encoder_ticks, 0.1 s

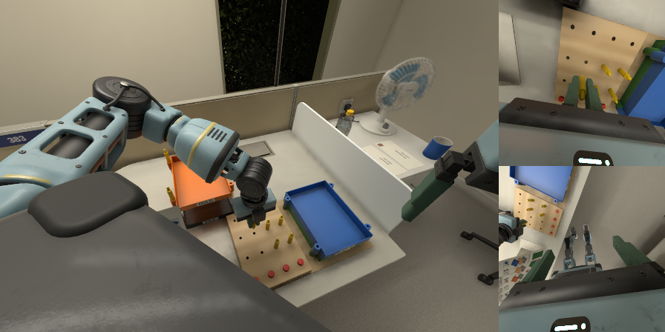R joints 113 29 -62 116 -69 115 -87, 347 -116 455, 0 0 -100, 0 -100 0, 110. L joints 108 42 -119 117 77 -65 -50, 391 193 127, 2 1 -100, 79 -61 1, 13. Torso joints 483. Base. Head 32 44. Camera 128 44 659, 61 38 -69, 53 -85 0
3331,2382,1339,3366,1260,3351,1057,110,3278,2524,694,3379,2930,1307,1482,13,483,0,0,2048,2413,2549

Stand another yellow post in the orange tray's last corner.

3330,2382,1338,3366,1259,3351,1057,110,3324,2590,701,3359,2989,1285,1373,0,483,0,0,2048,2413,2549
